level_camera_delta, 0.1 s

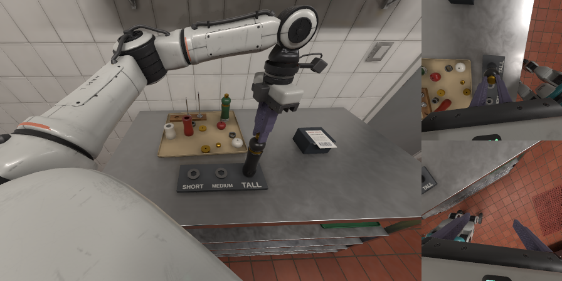R 475 180 -24, 0 100 0, 81 0 -59, 128. L 151 286 330, 0 100 0, 25 0 -97, 24. Base. Head 36 43. Camera 504, 0 68 73, 100 0 0

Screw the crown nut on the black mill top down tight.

R500500500 L500501500501500500511 B500500500
